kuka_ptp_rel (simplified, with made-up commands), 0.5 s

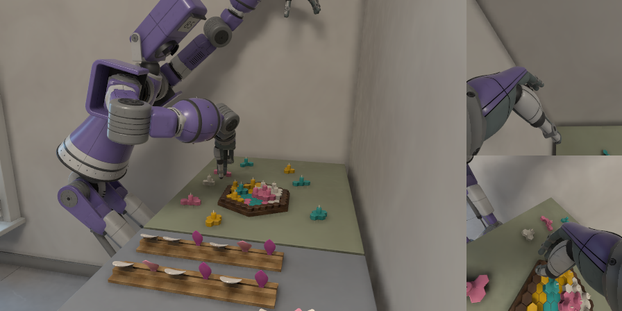R joints 105 71 -84 124 107 -58 -47, 377 -164 878, 0 -1 -100, -4 100 -1, 22, tips 15 28 125, 24 65 126, 6 65 125, -10 41 65. L joints 156 7 -40 29 42 -98 30, 634 135 1400, 22 -21 -95, -96 -22 -18, 96, tips 15 12 123, 21 -106 124, 4 -106 125, -13 -107 122. Torso joints 370. Base. Camera 507 -1271 1251, -8 96 -27, 100 9 1

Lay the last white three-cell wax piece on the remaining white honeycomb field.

R: PTP_REL {A1 -2.60, A2 -9.85, A3 -2.22, A4 10.25, A5 -17.84, A6 4.58, A7 23.27}
R: GRIP(22.7)
L: PTP_REL {A1 0.06, A2 -0.05, A3 -0.01, A4 -0.04, A5 -0.01, A6 -0.01, A7 0.01}
